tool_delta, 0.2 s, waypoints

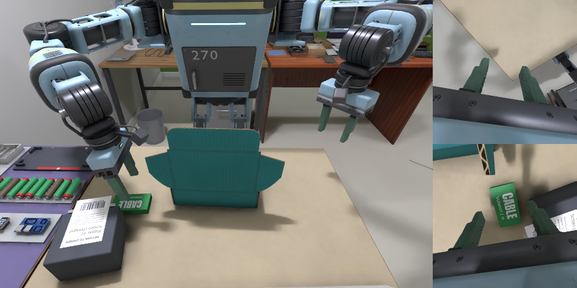R -217 404 368, 14 99 -5, 4 -5 -100, 70. L 295 332 471, 1 100 0, -61 0 79, 50. Base. Camera 1293, -1 62 79, 100 1 0

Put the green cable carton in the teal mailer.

R501502499499500500500 L500500499500500500500 B500500500
